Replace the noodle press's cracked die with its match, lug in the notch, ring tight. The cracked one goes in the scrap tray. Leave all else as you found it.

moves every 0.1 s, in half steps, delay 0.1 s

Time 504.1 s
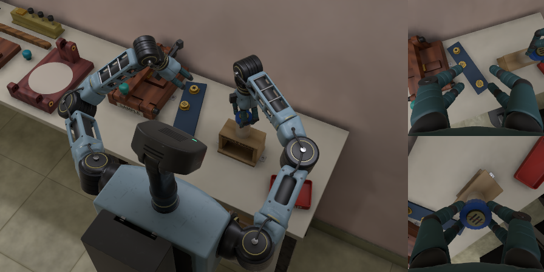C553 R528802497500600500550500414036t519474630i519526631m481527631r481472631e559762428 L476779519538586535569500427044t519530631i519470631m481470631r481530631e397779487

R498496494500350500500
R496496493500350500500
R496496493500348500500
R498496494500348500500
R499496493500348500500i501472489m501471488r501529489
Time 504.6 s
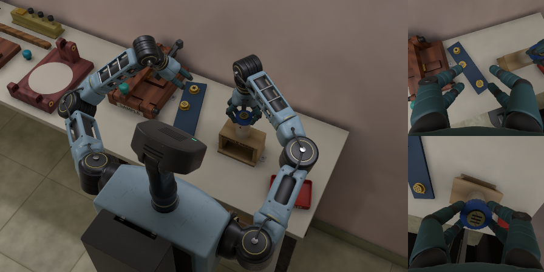C553 R528802497501600500600499507036t519474630i519526631m481527631r481473631e559763428 L476779520538586535569500427044t519530631i519470631m481470631r481530631e397779487

R499496493500350500500
R499496493500350500500
R499496493498350501500t499518494i501471488m501470488r501529489
R499496493498350501500
R501496494500358500500
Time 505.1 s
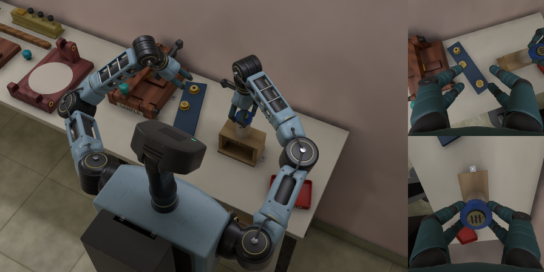C553 R528802497500600500537500593035t519474630i519526631m481528631r481473631e559763428 L476779519538586535569500427044t519530631i519470631m481470631r481530631e397779487

R501496494500374500500
R501496494500414500500
Ri501471489m501470488r501530489
hold
hold
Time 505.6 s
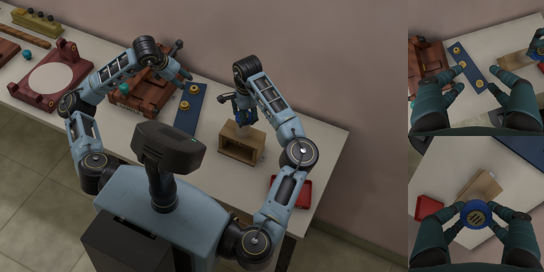C553 R528802496500600500469500595035t519474630i519526631m481527631r481473631e559763428 L476779519538586535569500427044t519530631i519470631m481470631r481530631e397779487

Ri501471489m501470488r501530489
Rt499518495i501471489m501470488r501530489
Rt500509498i501485496m501484496r501516496
Rt500500499i500501500m500499500r500499500
R501498494500506500500t500498500i500502500m500502500r500498500
R499498496500516500500t500496500i500504500m500504500r500496500
R500498497500546500500t500493501i500507500m500506500r500494500
R500498497500588500500t500493501i500507500m500506500r500493500
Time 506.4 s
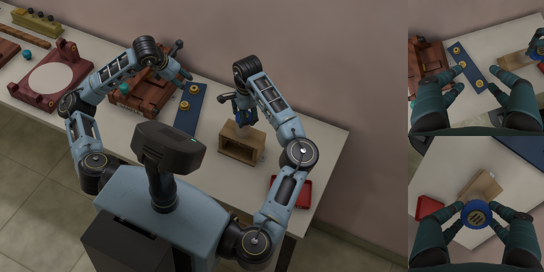C553 R528802496500600500478500598045t519470630i519531631m481532631r481468631e559763428 L476779519538586535569500427044t519530631i519470631m481470631r481530631e397779487

R502500496500624500500m500504500r500496500
R502500496500644500500t499498500i500502500m500501500r500499500
R502500496501650502500
R500498497501650502500
R500498497501650502500
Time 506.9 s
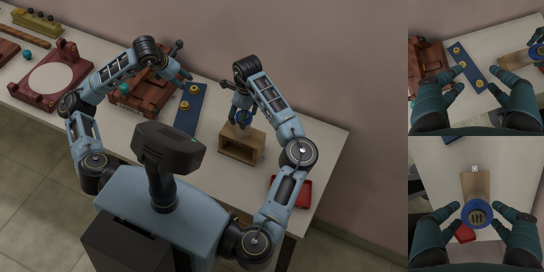C553 R528802496500600500571500571054t518465631i519535631m481536631r481465631e559763428 L476779519538586535569500427044t519530631i519470631m481470631r481530631e397779487

R500498497500650500500
R500500497500650500500
R502500496500650500500
R502498496500650500500
R502498496500650500500
